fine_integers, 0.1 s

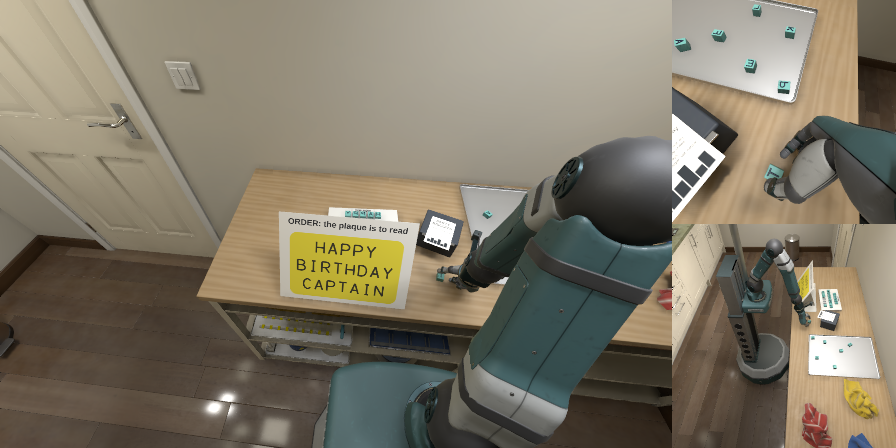R 445 -103 31, 49 46 -74, -16 -79 -60, 21, tips 15 23 125, 15 75 126, 6 44 74. Base. Camera 16 182 747, 63 7 -77, 12 -99 0
44459,-10255,3087,-24556,4184,-5794,2143,1515,2302,12457,1461,7485,12565,641,4405,7356,0,0,0

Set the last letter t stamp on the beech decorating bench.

44447,-10237,4980,-24569,3966,-5721,2203,1532,2265,12454,1461,7385,12565,641,4310,7404,2,-1,-1
